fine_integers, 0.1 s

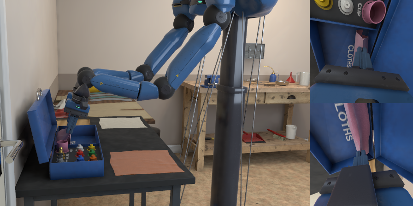R 681 -8 101, 32 0 -95, 95 0 32, 2. L 680 173 101, 32 0 -95, 95 1 32, 3. Base. Camera 642 1483 455, -23 -96 -18, -97 23 3
68132,-832,10058,20422,20414,3363,246,67996,17288,10086,20361,20534,3274,251,0,0,0

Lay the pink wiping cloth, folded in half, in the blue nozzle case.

66958,-831,9093,20548,20519,3296,514,66924,17295,9088,20433,20626,3220,563,-3,1,0
